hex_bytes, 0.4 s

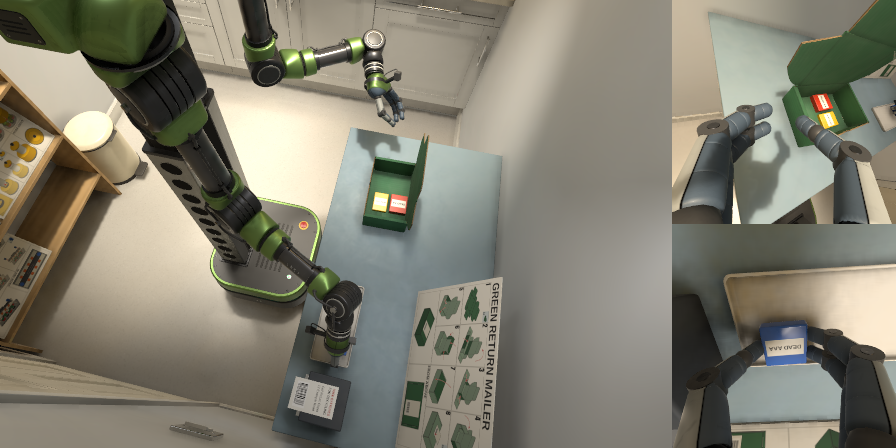R 16 1177 161, 3 100 -1, 19 0 98, 43, tips 0 -29 145, 12 31 146, -12 30 146. L 195 1055 839, 50 60 -62, -53 -35 -77, 26, tips 0 22 146, 12 -21 147, -12 -21 147. Base. Camera 2105, 1 91 41, 100 -1 0

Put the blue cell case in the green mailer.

7E18AE4FF7FC6F9802C68800800800800800800800800800800800800800800800CB4800800800800800800800800800800800800
